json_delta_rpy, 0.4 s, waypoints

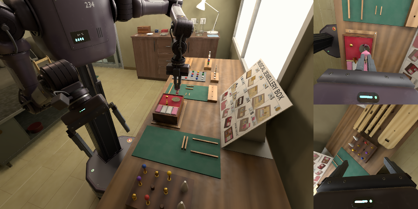R 439 -182 230, 56 7 -82, -36 -88 -32, 110. L 347 303 151, 0 0 -100, 92 38 0, 8. Base. Camera 738 -291 550, -55 59 -59, 76 65 -5

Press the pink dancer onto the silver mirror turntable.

{"right": {"position": {"x": 0.2, "y": 0.6, "z": 0.0}}, "left": {"position": {"x": -3.6, "y": -4.5, "z": -12.2}, "rotation": {"roll": -0.2, "pitch": 0.1, "yaw": 0.5}, "grip": 0.05}, "base": {"forward": 0.0, "left": 0.1, "turn_left": 0.0}}
